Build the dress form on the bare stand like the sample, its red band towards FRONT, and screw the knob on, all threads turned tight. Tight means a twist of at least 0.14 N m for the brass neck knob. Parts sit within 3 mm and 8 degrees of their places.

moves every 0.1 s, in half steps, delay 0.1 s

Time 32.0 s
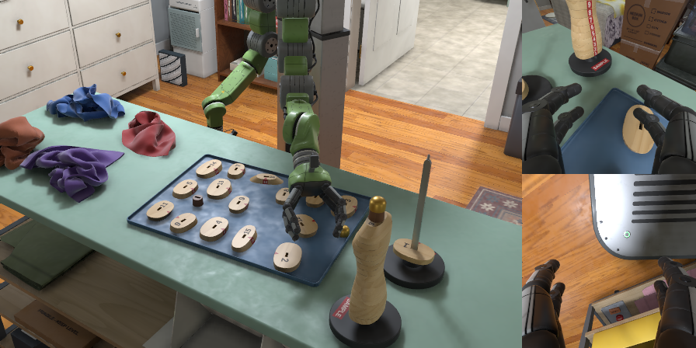C532 R454798750500600500551500414126t518426647i518574647m482574647r482426647e500686788 L525690503506551414400500493073t518544647i518456647m482456647r482544647e522669633

L438508498499530502500
L460510499499520502500
L480514503
L493512502500504500500
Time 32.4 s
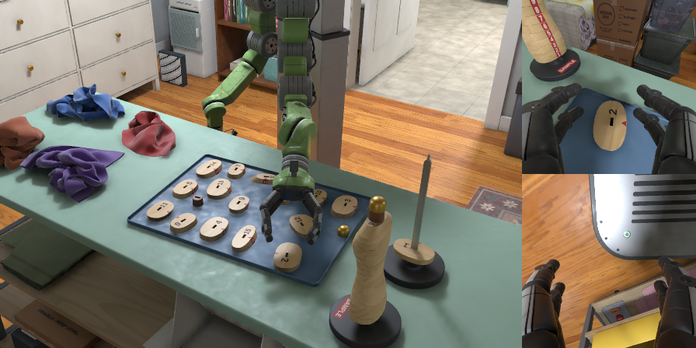C532 R454798750500600500551500414126t518426647i518574647m482574647r482426647e500686788 L512693502490550414401500512073t518544647i518456647m482456647r482544647e521669633

hold
hold
hold
hold
Re494490495 L499512502t500498500i500502500m500502500r500498500e500492500
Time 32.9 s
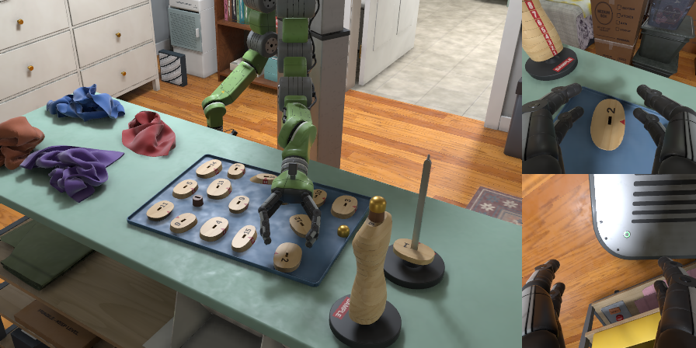C532 R454798750500600500551500414126t518426647i518574647m482574647r482426647e500686788 L512694502489550414401500513073t518544647i518456647m482456647r482544647e521670633

L499526502t500496500i500506500m500506500r500494500e500496500
L499530502t500498500i500502500m500502500r500499500
L500530503
L500520503t500501500
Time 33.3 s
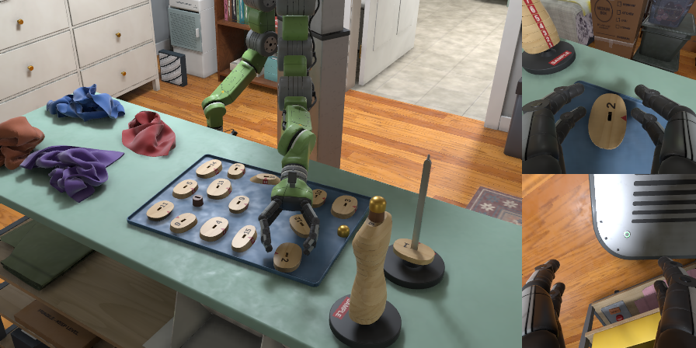C532 R454798750500600500551500414126t518426647i518574647m482574647r482426647e499685787 L512700502489550414401500513067t518542647i518459647m482459647r482541647e521670633

L500512503r500501500
L499508502
L500504500
hold
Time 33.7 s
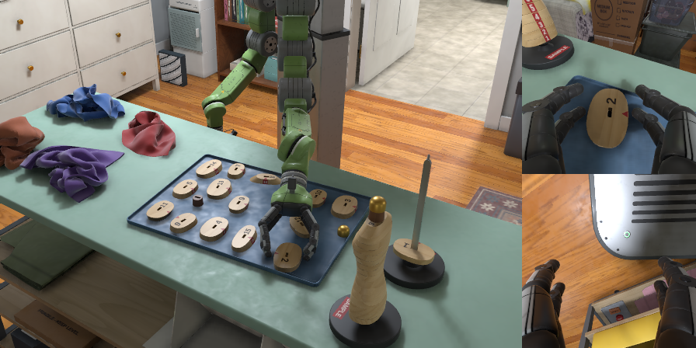C532 R454798750500600500551500414126t518426647i518574647m482574647r482426647e499685787 L512703502489550414401500513068t518542647i518458647m482458647r482542647e521671633

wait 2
Lm500509500r500491500
Lm500506501r500494501
L500498503m500511499r500489499
Lm500511499r500489499
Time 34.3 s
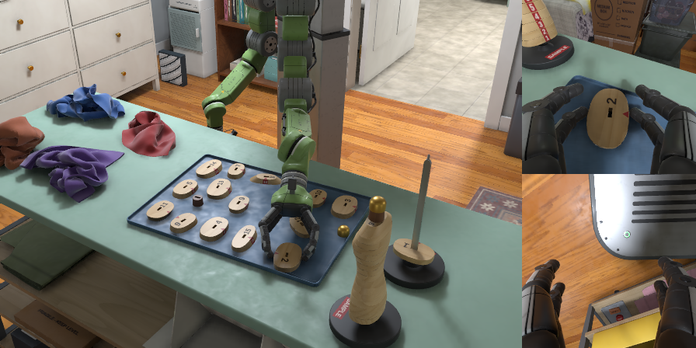C532 R454798750500600500551500414126t518426647i518574647m482574647r482426647e499685787 L512703502489550414401500513068t518542647i518458647m482463647r482537647e521671633

hold
Lm500511498r500489498
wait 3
L500476503
L496454505500504500500
L481436518500514500500
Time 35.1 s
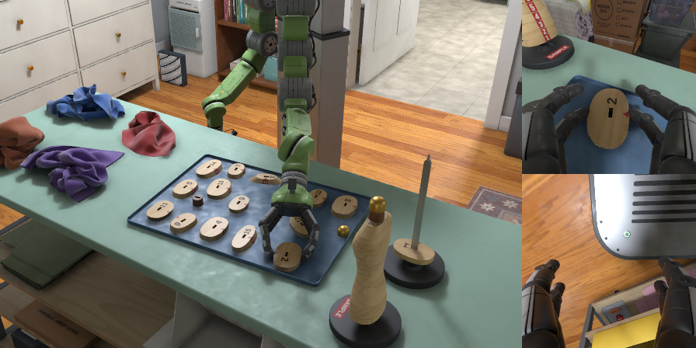C532 R454798750500600500551500414126t518426647i518574647m482574647r482426647e499685787 L512702502489550414401500513069t518543647i518458647m482465647r482536647e521671633

L464430533500526500500
L454428540500532500500
L450434542499536502500
L448436541499538502500
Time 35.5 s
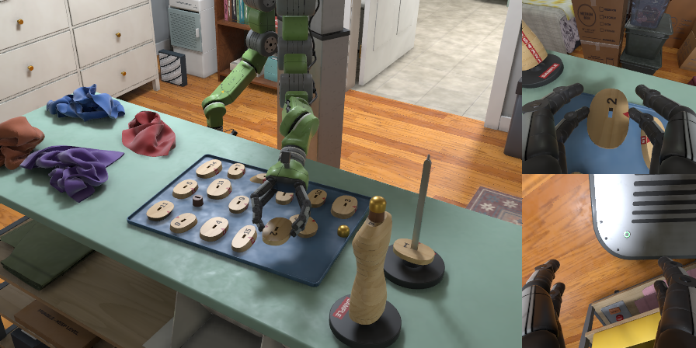C532 R454798750500600500551500414126t518426647i518574647m482574647r482426647e499685787 L505688508475550417404500529069t518543647i518458647m482465647r482536647e522668636

L450436542500538500500
L449434544502538501500
L449436544502538501500
L449434544500540500500
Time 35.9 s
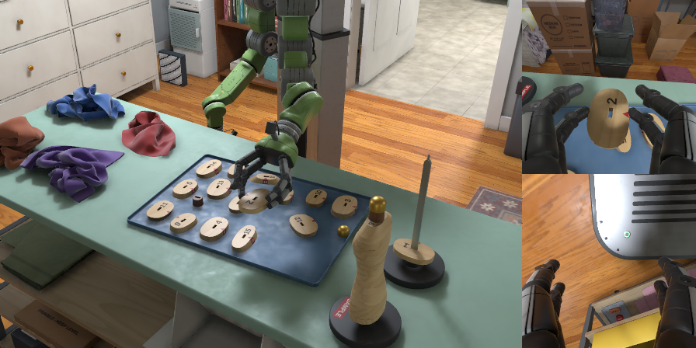C532 R454798750500600500551500414126t518426647i518574647m482574647r482426647e499685787 L493674518454550427416500554069t518543647i518458647m482465647r482536647e523665637

L449434544500540500500
L447436543502538501500
L447436543502538501500
L449434544502540501500
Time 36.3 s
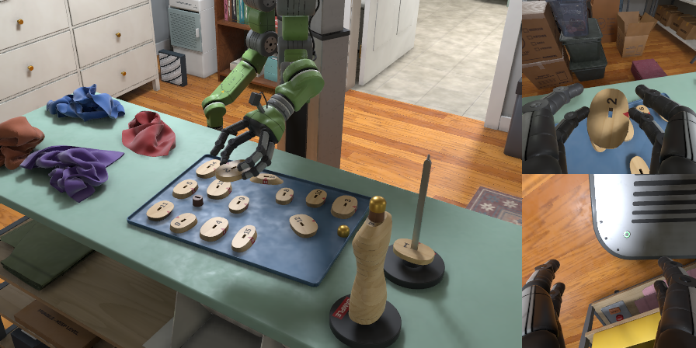C532 R454798750500600500551500414126t518426647i518574647m482574647r482426647e499685787 L481661527435550442434500575069t518543647i518458647m482465647r482536647e522659634

L449436544500540500500
L446434544500538500500
L446436544502538501500
L449436544502538501500
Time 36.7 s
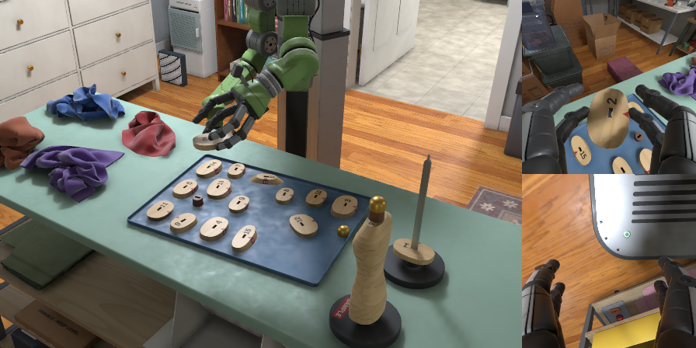C532 R454798750500600500551500414126t518426647i518574647m482574647r482426647e499685787 L469647537422550463457501590069t518543647i518458647m482465647r482536647e521650629

L449434544500538500500
L446434544500538500500
L450436542502536501500
L458446535502530501500
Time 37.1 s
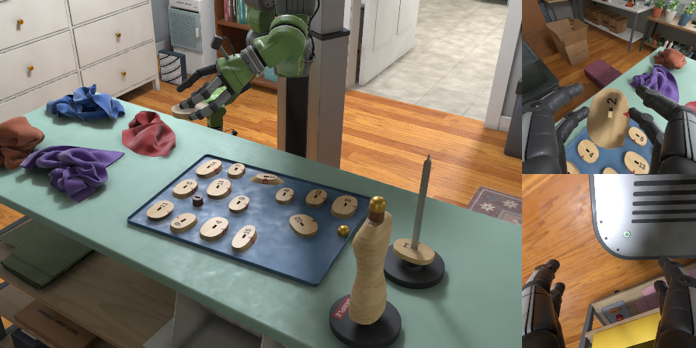C532 R454798750500600500551500414126t518426647i518574647m482574647r482426647e499685787 L457633546415550486484500599069t518543647i518458647m482465647r482536647e517638623

L468460528500524500500
L480474520500516500500
L490482513500508500500
L495490509499504502500
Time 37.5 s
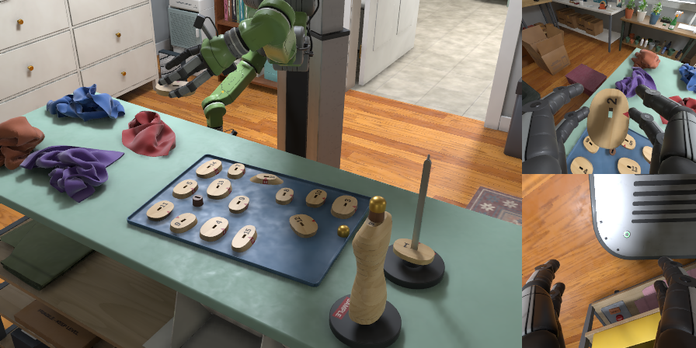C532 R454798750500600500551500414126t518426647i518574647m482574647r482426647e499685787 L450625553414550502503500600069t518543647i518458647m482465647r482536647e514629619

hold
L500496503500500500500
hold
hold
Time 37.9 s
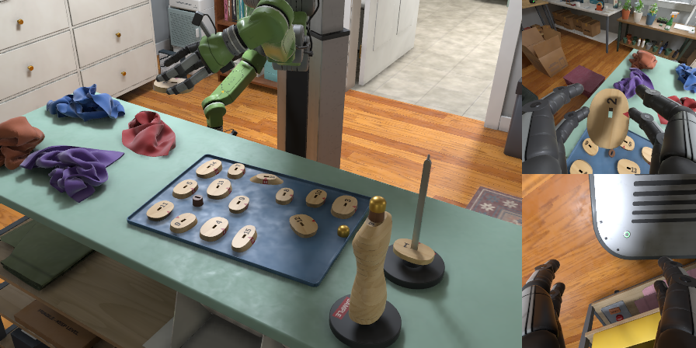C532 R454798750500600500551500414126t518426647i518574647m482574647r482426647e499685787 L449624553413550504504500600069t518543647i518458647m482465647r482536647e514628619

hold
B498503500
B495508500
B491514500
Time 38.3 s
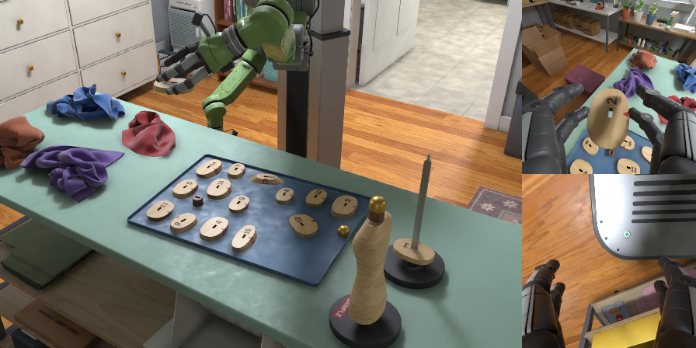C532 R454798750500600500551500414126t518426647i518574647m482574647r482426647e500685787 L450624553414550504504500600069t518543647i518458647m482465647r482536647e514628618

B487520500
B484525500
B481530500
B478535500
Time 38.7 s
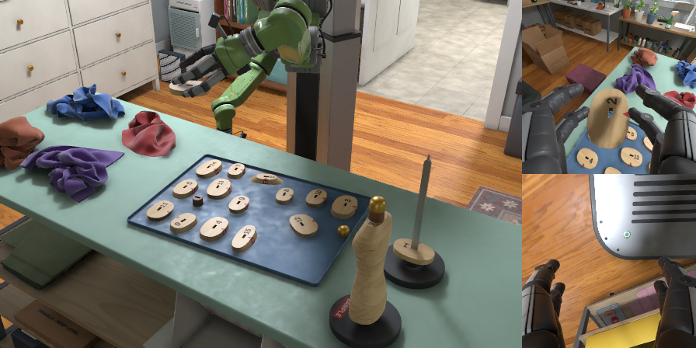C532 R464798745500600500551500414126t518426647i518574647m482574647r482426647e508685783 L460623548413550504504500600069t518543647i518458647m482465647r482536647e523628614

B475539500
B472543500
B469547500
B467551500
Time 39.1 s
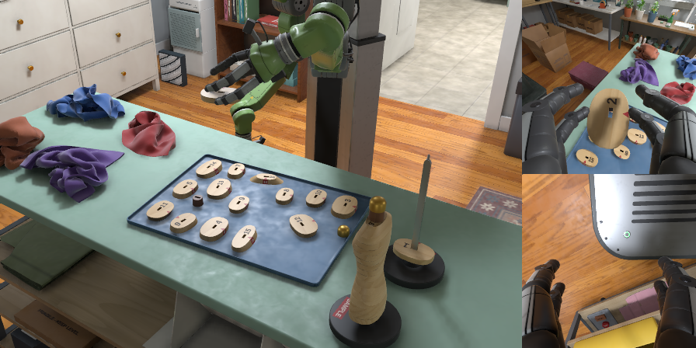C532 R483798735500600500551500414126t518426647i518574647m482574647r482426647e526685774 L479624538414550504504500600069t518543647i518458647m482465647r482536647e541628605

B465554500
B464557499
B463558499
B462559500
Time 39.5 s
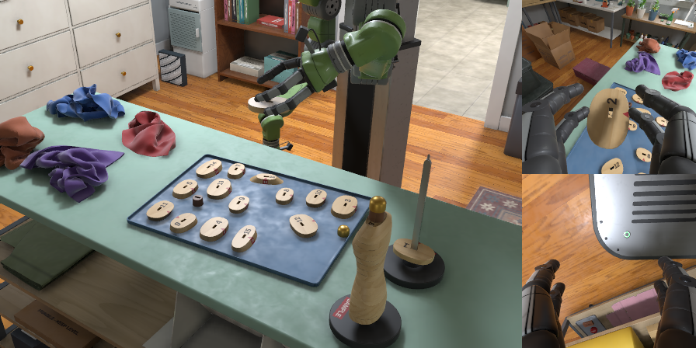C532 R509798722500600500550500414126t518426647i518574647m482574647r482426647e551685761 L504623525413550504504500600069t518543647i518458647m482465647r482536647e566628592

B461560500
B461561500
B462560500
L500498503 B462559500
